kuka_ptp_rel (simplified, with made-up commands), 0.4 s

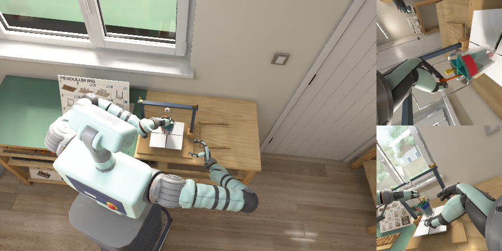R joints 37 75 -85 104 44 41 70, 380 -201 242, -1 97 -26, 99 4 10, 60, tips 13 3 105, 20 76 105, 5 75 105. L joints 59 32 -85 105 15 -76 45, 489 17 233, 78 32 -54, -37 93 1, 2, tips 13 -29 105, 13 -51 106, 6 -37 59. Torso joints 411. Base. Camera -264 -364 1486, 51 16 -84, 41 -91 7

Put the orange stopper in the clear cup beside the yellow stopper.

R: PTP_REL {A1 0.01, A2 0.00, A3 -0.02, A4 -0.05, A5 -0.05, A6 0.05, A7 0.04}
R: GRIP(60.0)
L: PTP_REL {A1 -0.35, A2 1.38, A3 -0.20, A4 -0.69, A5 -0.64, A6 5.59, A7 0.32}
L: GRIP(0.0)
